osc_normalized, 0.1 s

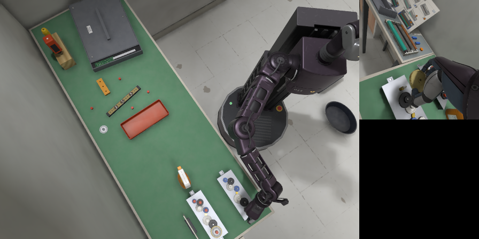R 665 -178 985, 0 0 -100, 91 -41 0, 29, tips 13 12 91, 13 69 92, 5 38 54, -9 35 48, -18 35 43. Base. Camera 606 -501 2234, -25 -3 -97, -11 99 0

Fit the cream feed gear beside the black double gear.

[0.001, 0.002, -0.005, 0.000, 0.000, 0.000, 0.65, 0.000, 0.000, 0.000, 0.000, 0.000, 0.000, 0.000, 0.000, 0.000, 0.000, 0.000, 0.000, 0.000, 0.000, 0.000, 0.000, 0.000, 0.000]
